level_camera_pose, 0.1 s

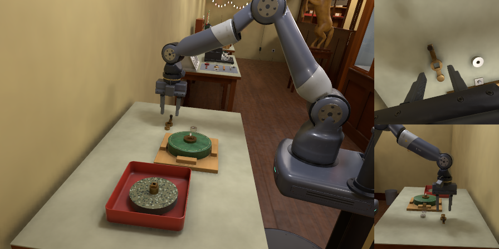R -37 381 949, -1 100 0, 99 1 -10, 46. Base. Camera 440, 3 41 91, 100 -8 0
R491595487499600500599501490046 B500500500

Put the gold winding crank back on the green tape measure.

R491597487
